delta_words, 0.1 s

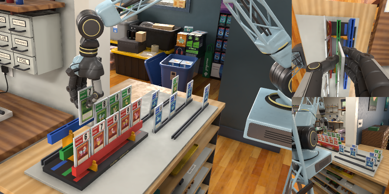R -190 463 999, -7 100 5, -85 -9 52, 0, tips 0 -14 175, 30 9 178, 0 9 178, -30 9 178. Base. Camera 743, 2 40 92, 100 -5 0

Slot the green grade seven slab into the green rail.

R right 1 down 39 away 1 tipaway 0t500528484i500485493m500485493r500485493 B500500500
